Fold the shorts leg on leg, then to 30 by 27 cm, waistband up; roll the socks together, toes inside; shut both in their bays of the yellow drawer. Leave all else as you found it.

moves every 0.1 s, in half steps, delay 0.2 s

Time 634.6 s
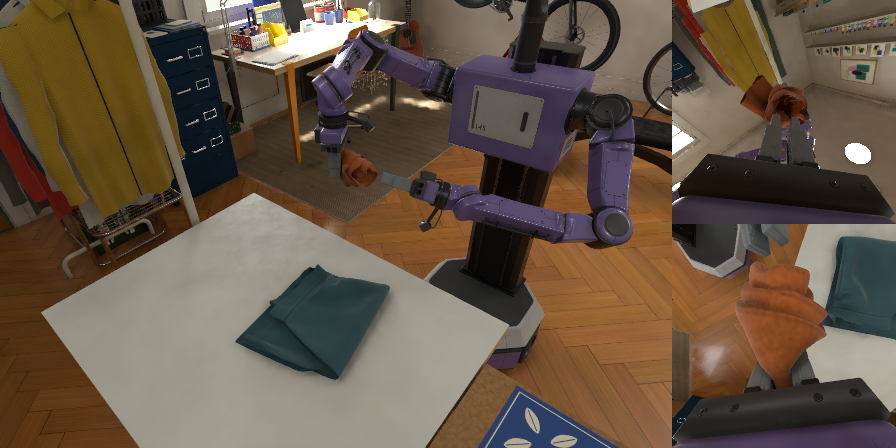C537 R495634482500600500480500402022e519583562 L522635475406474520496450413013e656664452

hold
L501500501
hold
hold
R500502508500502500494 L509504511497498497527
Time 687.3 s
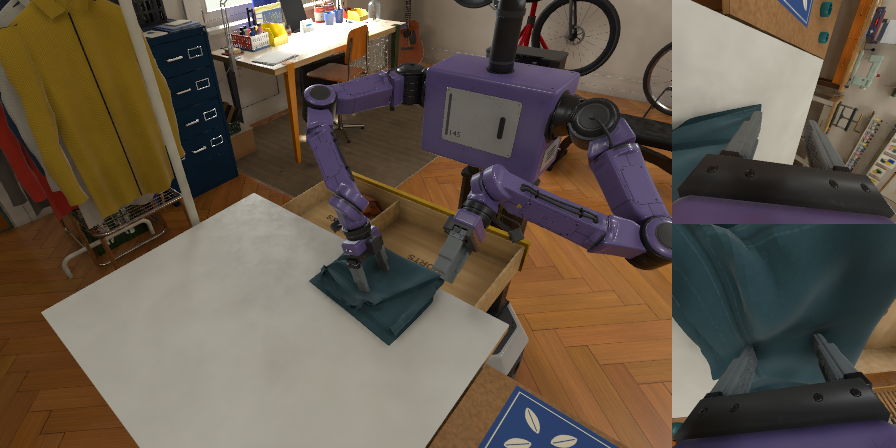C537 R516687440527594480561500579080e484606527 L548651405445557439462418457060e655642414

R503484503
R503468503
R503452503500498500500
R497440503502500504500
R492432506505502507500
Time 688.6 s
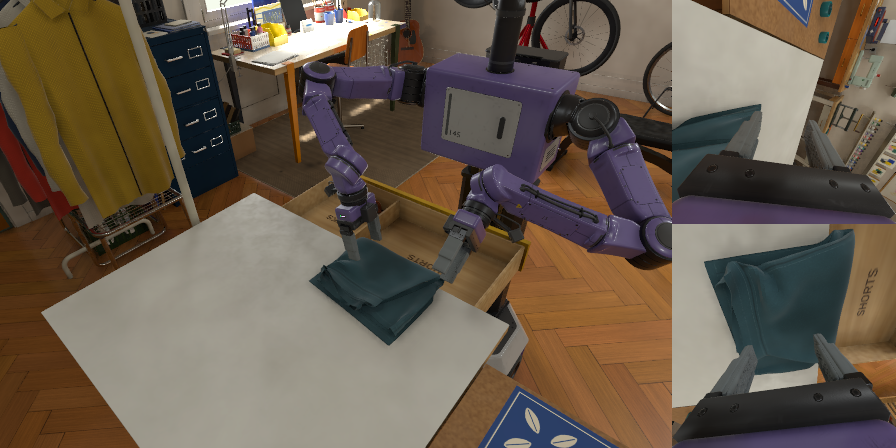C537 R511664445518597486563499578080e483592532 L548651405445557439462418457060e655642414

hold
R499500501
hold
hold
B497500500
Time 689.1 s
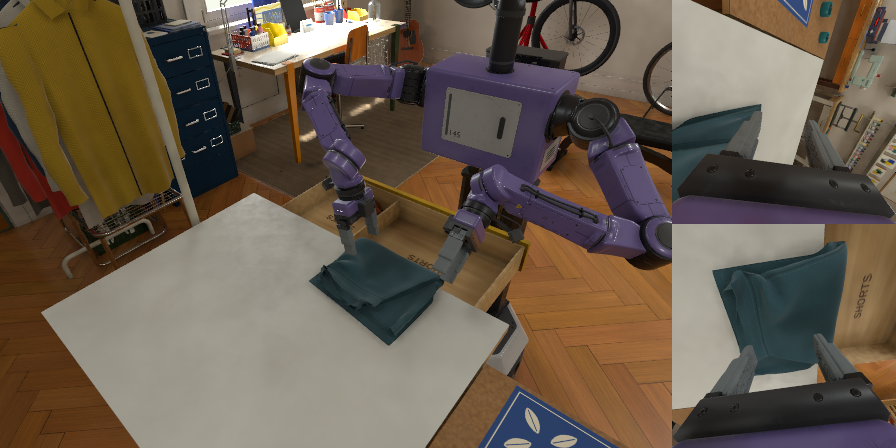C537 R509662446517598488563499577080e483590534 L548651405446557439462418457060e655642414

B487500500
B473500500
B460500500
B449500501
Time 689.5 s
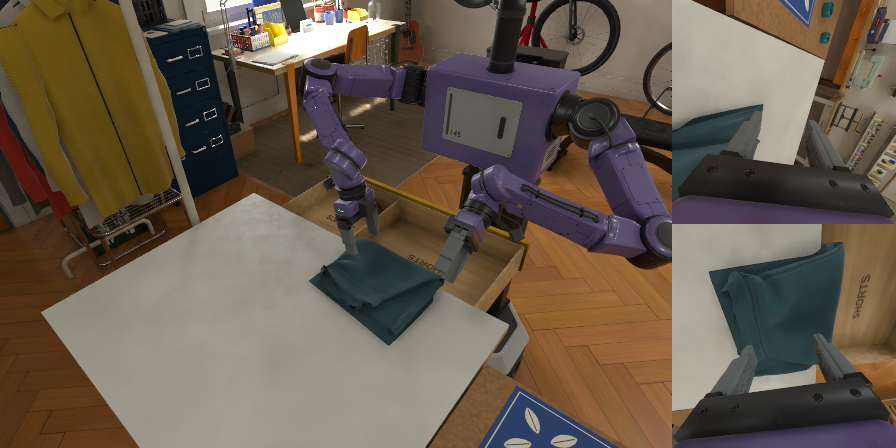C537 R512663450517598488563498577080e487590537 L551652408446558439462418457060e658642418

B441500501
B437500501
B437500500
B440500500
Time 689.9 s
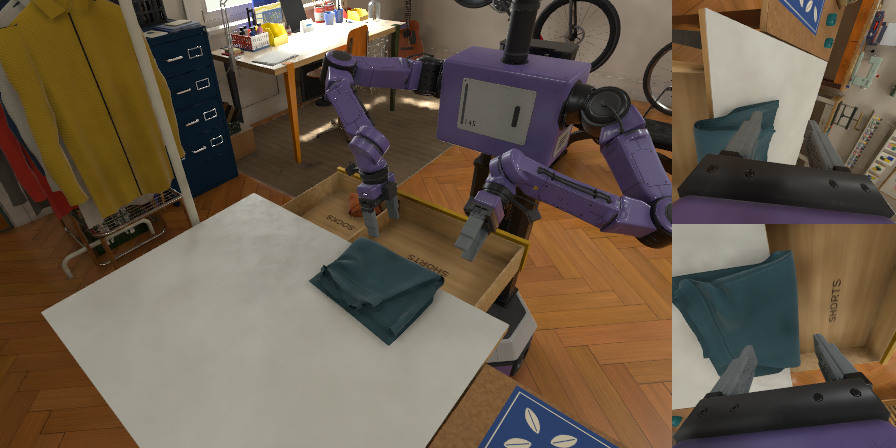C537 R528662468517598488563499578080e502590555 L567651426446557439462418457060e674642436

B446500500
B456500500
B469500500
B484500500
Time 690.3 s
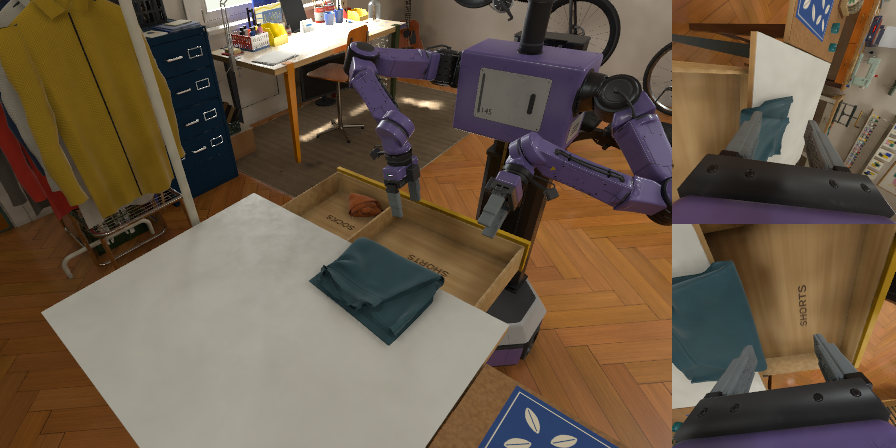C537 R542662484517598487563499578080e514590568 L581651442445557438462418458060e686642449

hold
hold
R497502497
hold
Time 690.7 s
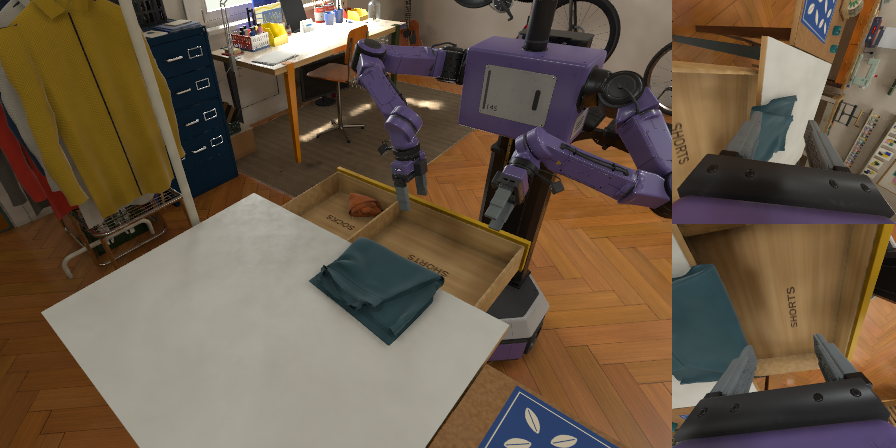C537 R546662488517598488563499578080e520590575 L585652446446557439462418457060e692642456

hold
hold
hold
hold
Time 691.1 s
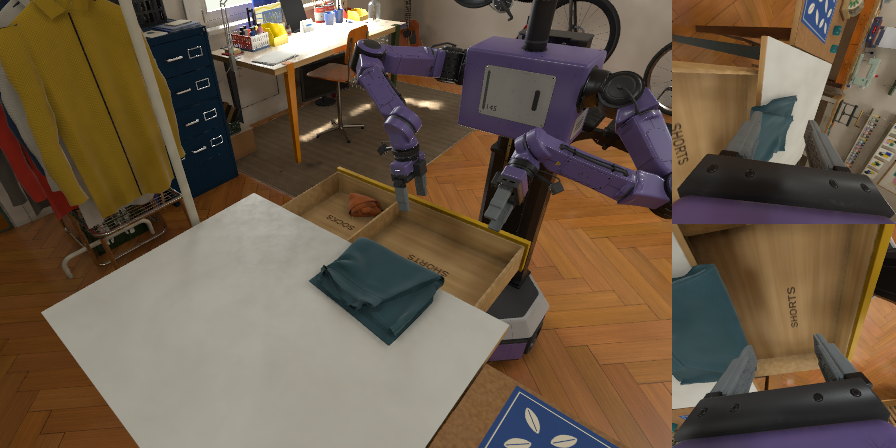C537 R546662488517598488563499578080e520590575 L585651447446557439462418457060e692642456

hold
hold
R497504500496500504494 L497504503499500501492
R492508500492502509500 L492510503
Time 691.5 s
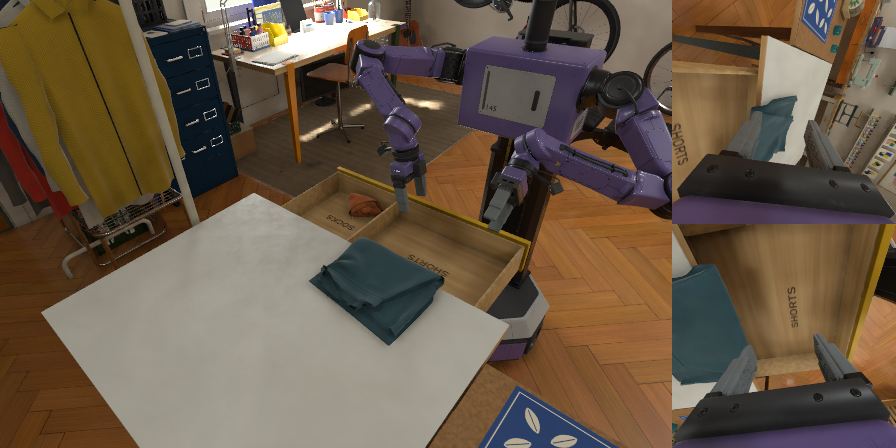C537 R546662488517598488563499578080e520590575 L585651446446557439462418457060e692642456

R486516501485504516494 L486520506497500503500
R483520501480504522500 L481526509496500504500
R479522499477506528494 L476530511493500504500
R476524499474506531500 L472532512493500504500
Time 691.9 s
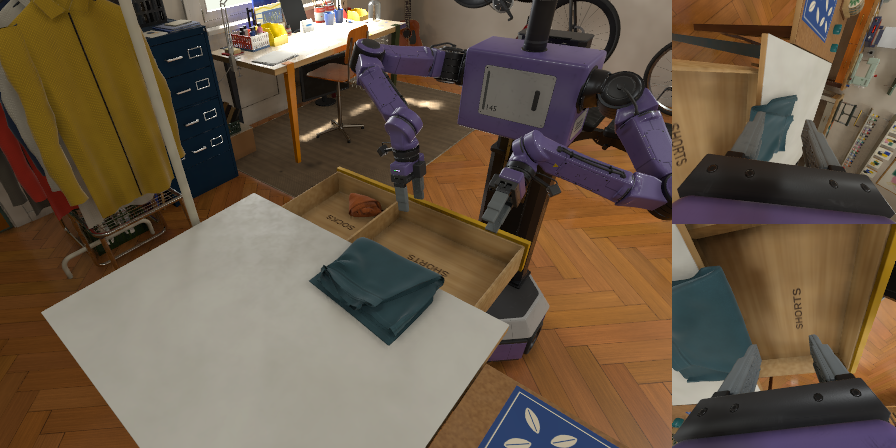C537 R544664488510598481564508576068e519589577 L583654447445556438463417458052e691644456

R474524498473506532494e494502521 L472534512493500504500
R476526499471504531500 L471536514495500506500
R476524499471504531496 L472536515493500507500
R475524501471506531500 L472536515493500507500
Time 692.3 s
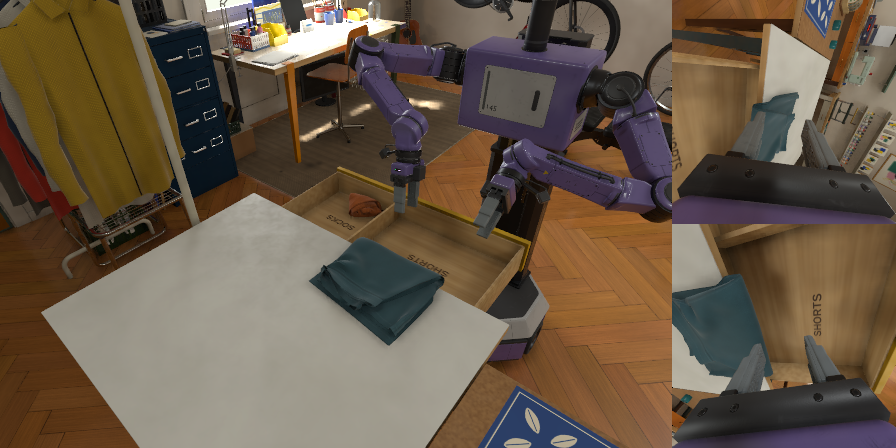C537 R540668487492594468563530572056e518589580 L579659449444552436465415461052e688648458

R475522501472506534500 L474536514493500507500
R477522501472506534500 L472536512493500507500
R477522501472504534500 L472536512495502506500
R476522499470504532500 L472536512495502506500
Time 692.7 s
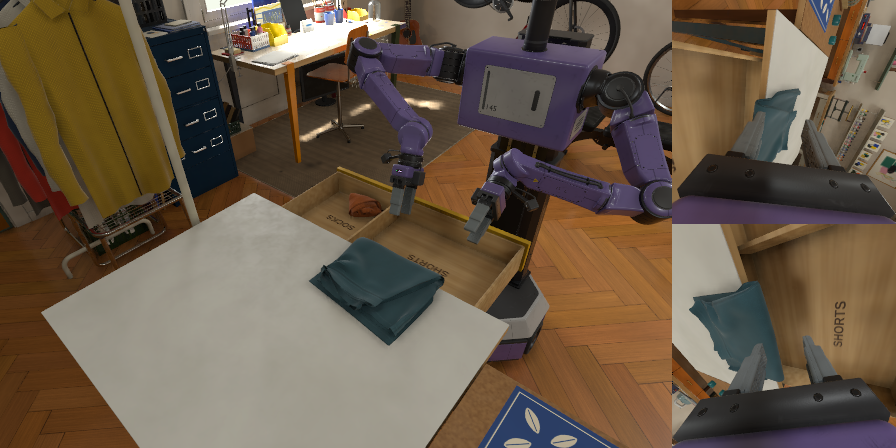C537 R536672488476586455558550564052e517591582 L574665451442547434469412464052e685651461

R476522499470506532500e493544502 L472536512493502504500
R475520501470506532500e494548500 L471536514492500506500
R476520502472506534500e494554500 L471536514492500506500
R476518502472506534500e496554499 L472536515493500507500
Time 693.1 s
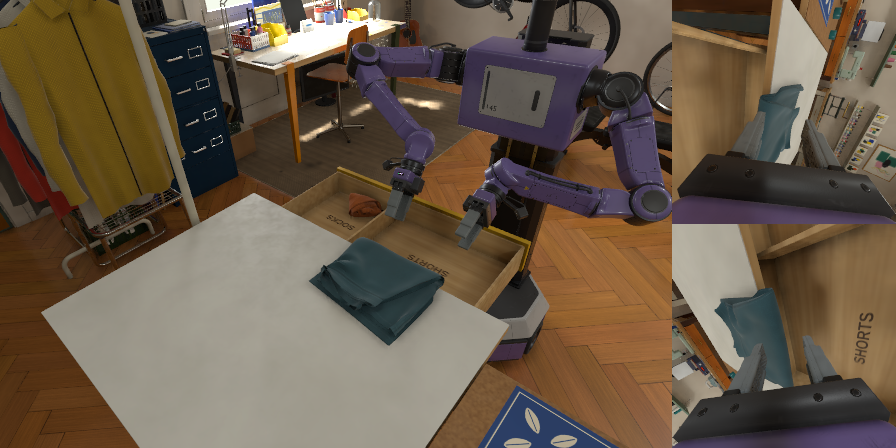C537 R533675488462574445551567555052e517594583 L570670452440544433471410467052e683654463

R479518502472506534500e498554493 L474536514495500506500
R479518502470506532500 L474536514495500506500
R480518504471504531500 L474534511495500506500
R480516504474504528500 L475530509495500506500
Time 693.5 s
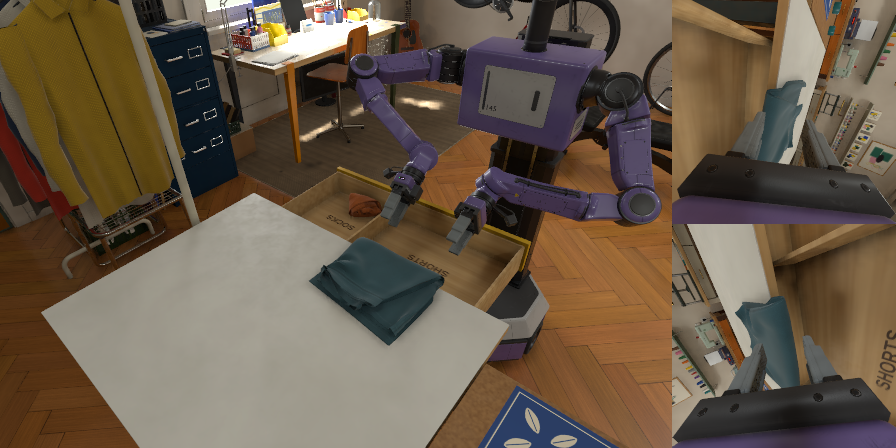C537 R528679488447554435537584540052e516605582 L565676455439539431474408471052e679659467

R486514503478504523500 L479526511495500506500
R489510503484504520500e506528484 L483522509
R494508503488502513500e506516484
L494506503
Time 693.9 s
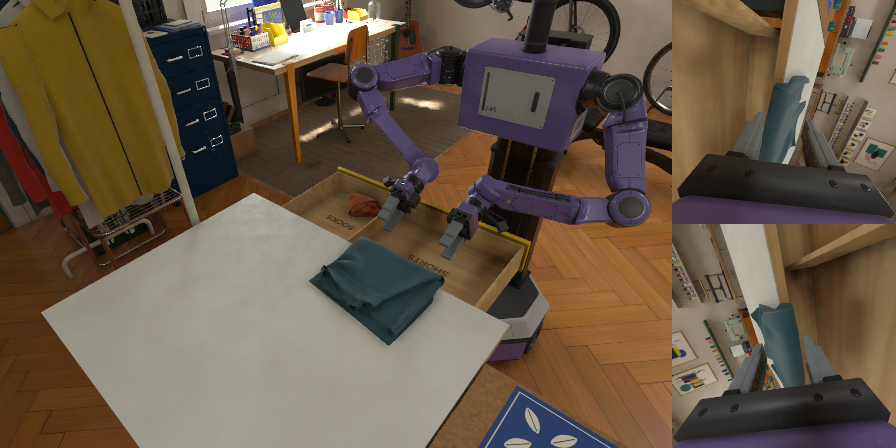C537 R526681488440540431527592529052e516610581 L562680456438535430477406473052e676661469

R500502500497500503500
hold
hold
hold
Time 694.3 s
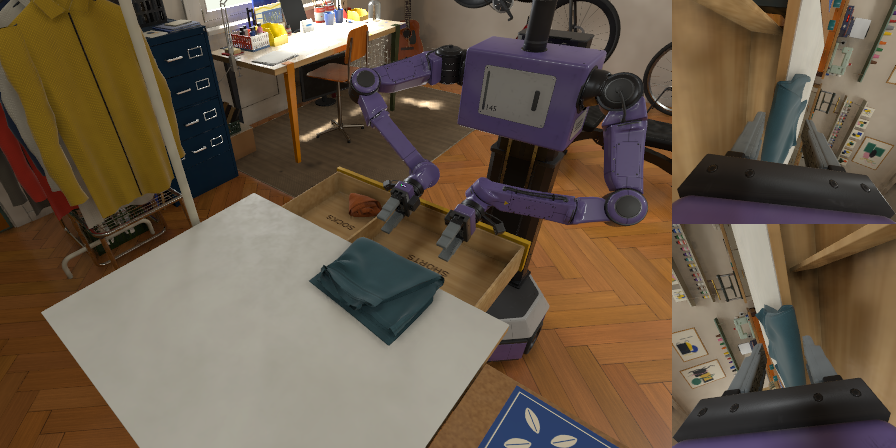C537 R525682489437534430523594525052e517612579 L561681457438534430478406474052e675661470

R497506497497500503508 L498508496496500502508
R493514493495500506500e506506481 L494514492493502504500e502508510
R488524489492500509500e513506463 L488526486489502509500
R484530482488500510500e519498444 L482530481486502512500
R479530475486500512500e525498435 L478530474485500513500
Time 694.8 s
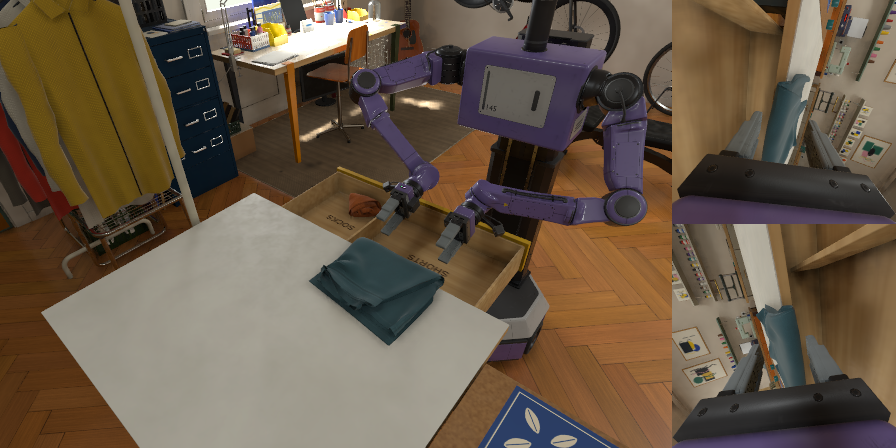C537 R525683488437532429521595524060e517613578 L560683456437532429479405476060e675661470

R473524470486500512500e527500435 L473526470485500513500
R469520466489500509500e526496442 L470522464489500509500
R466516463493500507500e528490444 L467518462492502506500
R465514462496500504500e528486447 L466514460
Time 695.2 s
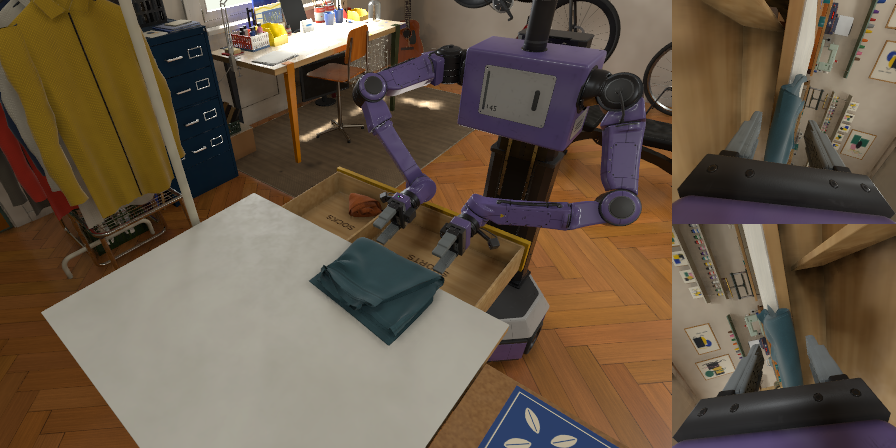C537 R521688484435522427514598516060e522613567 L556688451435521427486402484060e673663473

R465510462497500503500e529482448 L466510460497500503500
R469506466e528484452 L468504464497500503500
R475500471499500501500e521486465 L473502470
R484500482e516492474
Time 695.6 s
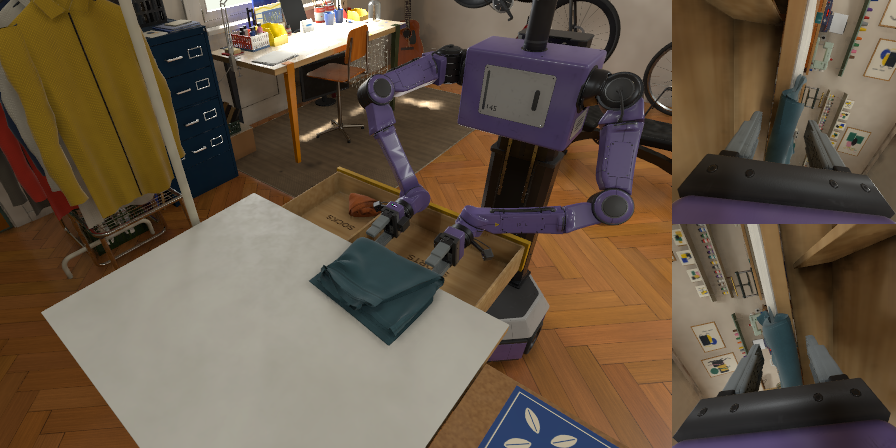C537 R515690477435518427512598514060e526610559 L551690445434518427488402487060e668661473

Re507494490 L491500492
L497500497
R500500500500500500500
hold
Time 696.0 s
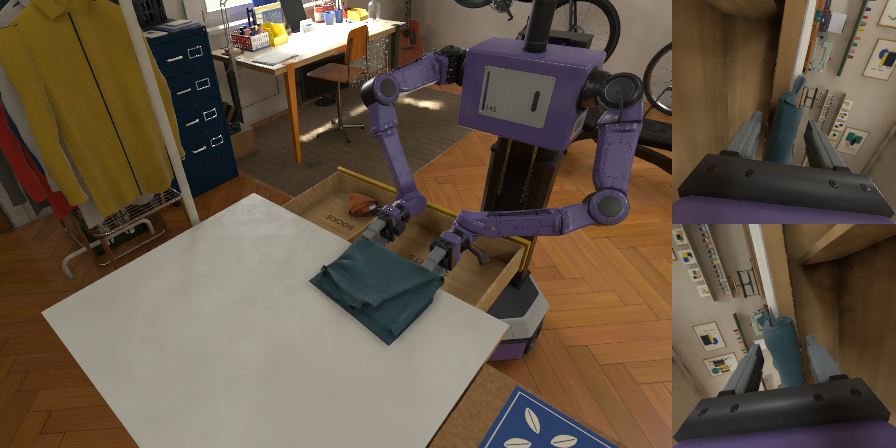C537 R513690475435518427512598513060e528609556 L549690443434517427488402487060e666662473

hold
R501498499500500500482e505498491 L500500500500500500482
R500496500500500500466e507490490 L500498500500500500466
Re509486487 L500496500
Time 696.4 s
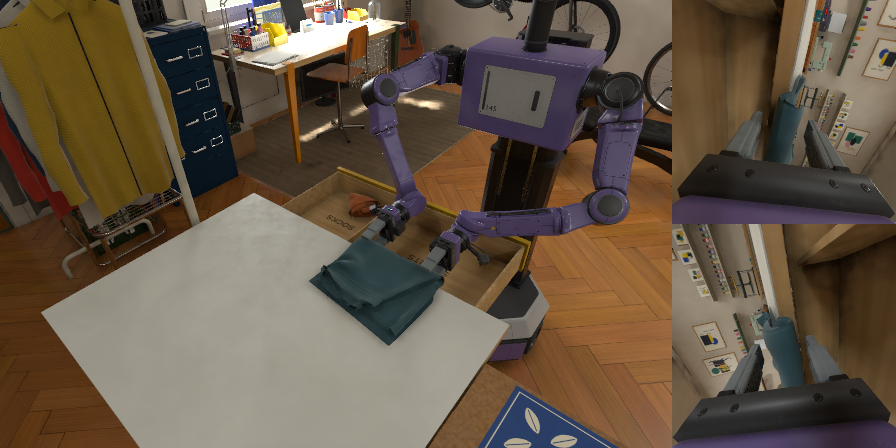C537 R513690475435518427512598513042e528609556 L548690443434517427488402487043e666661473

R500494500500500500490 L500494500500500500490
R500494500500500500490e512486481 L501494501500500500490
R500496500500500500494e512486487 L501496501500500500494
Re511488485
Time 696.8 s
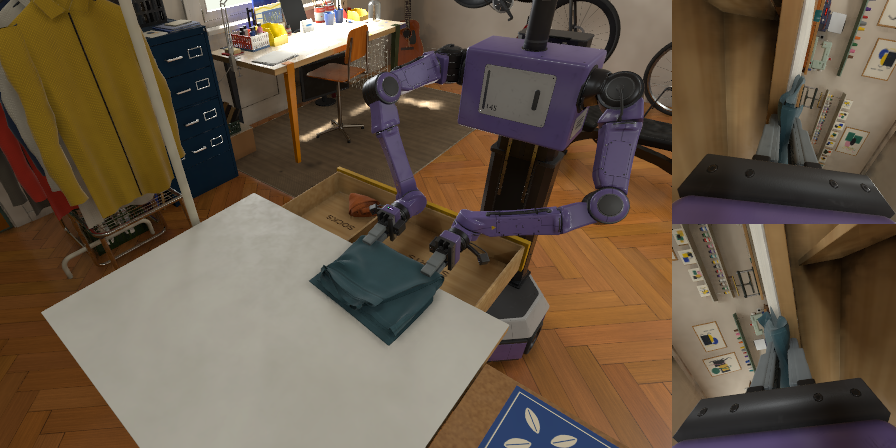C537 R513689475435518426512598513016e529607554 L548689443434517427488402487017e666661473

hold
hold
R500500500500500500494 L500500500500500500494
R500500500500500500494 L500500500500500500494
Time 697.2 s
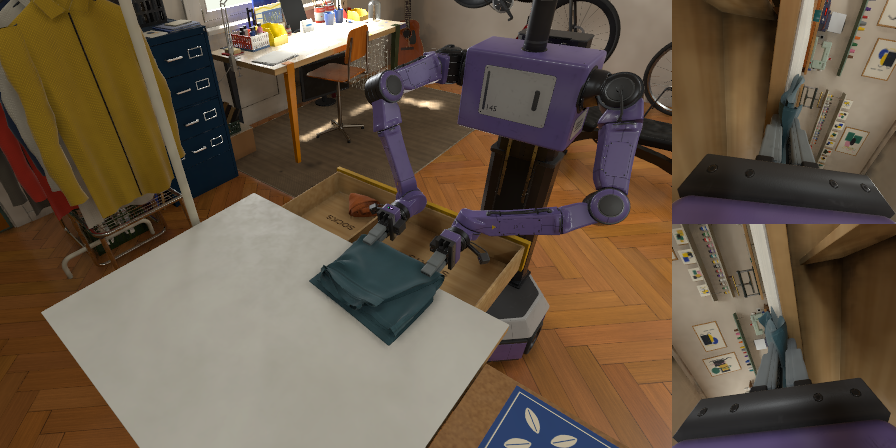C537 R513689475435518426512598513012e531605552 L549689443434517427488402487013e666661472

R500500500500500500495 L500500500500500500495
R500500500500500500495 L500500500500500500495
L500500500500500500495
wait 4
R501494499503502497500 L503494500503500497500
R503486500507502493500e507464493 L504486498508500494500e504498496
R506474500514500488500e514436488 L507476498514500488500e508490486
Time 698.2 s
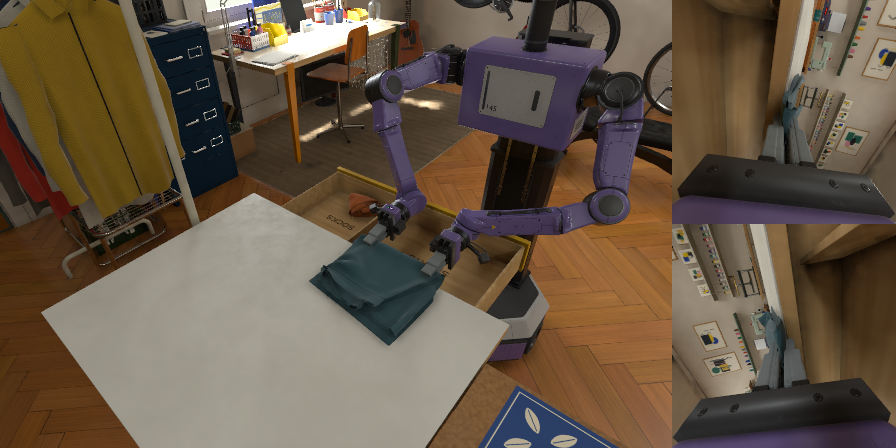C537 R513689475435518426511598513009e531605552 L549689443434517427488402487010e666661472

R510466501518500484500e517418491 L510468501518498484500e508484480
R511460502523500481500 L511458502521498481500
R513454504525502479500 L513454504525498479500
R510452507526502478500 L512450505526500478500
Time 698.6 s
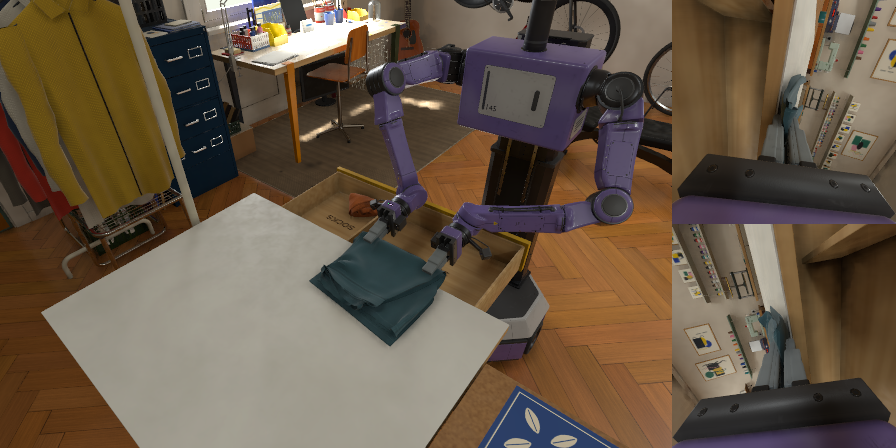C537 R514686475436525428516597519009e532598551 L549686443435525428483403482010e667660471

R512450508525502476500 L512448508526500478500
R510448510526500475500 L510446510527500476500
R510446510526500475500e514414538 L510446510527500476500
R509444511527500476500e518416539 L509444511527500476500
